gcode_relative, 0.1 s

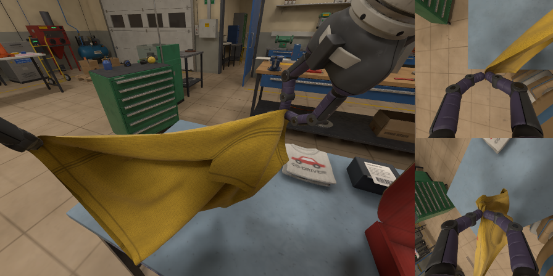R 339 -199 390, 52 0 -85, -85 -12 -52, 0, tips 0 -10 144, 0 6 143. L 320 192 391, 49 1 -87, -49 -82 -28, 0, tips 0 10 144, 0 -6 143. Base. Head -10 35. Camera 113 -15 510, 81 -14 -58, -17 -99 0

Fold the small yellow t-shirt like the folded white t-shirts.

T1 G91 G1 X-5.9 Y-0.3 Z0.9 A0.4 B0.3 C-0.4 S0.2
T2 G91 G1 X-0.5 Y-0.7 Z-0.1 A-0.1 B-0.4 C0.0 S0.0
